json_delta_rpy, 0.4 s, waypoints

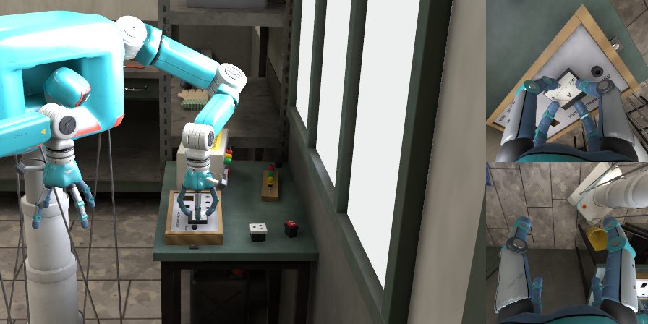R 319 -153 177, 0 0 -100, 0 100 0, 126, tips 0 -73 123, 72 0 123, 0 72 123, -72 0 123. L 346 247 56, 0 1 -100, 69 -72 -1, 40, tips 0 26 123, 26 0 123, 0 -27 123, -26 0 123. Base. Camera 1472 -914 815, -60 72 -35, 76 65 3

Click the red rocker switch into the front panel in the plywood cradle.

{"right": {"position": {"x": 1.0, "y": 0.5, "z": 0.5}}, "left": {"position": {"x": 34.5, "y": 25.3, "z": 27.8}, "rotation": {"roll": 1.6, "pitch": -0.8, "yaw": -11.8}, "grip": 0.35, "thumb": {"thumb_x": 0.0, "thumb_y": 2.1, "thumb_z": 0.3}, "index": {"index_x": 1.7, "index_y": 0.0, "index_z": 0.1}, "middle": {"middle_x": 0.0, "middle_y": -1.9, "middle_z": 0.1}, "ring": {"ring_x": -2.6, "ring_y": 0.0, "ring_z": 0.8}}, "base": {"forward": 0.1, "left": 0.0, "turn_left": 0.0}}
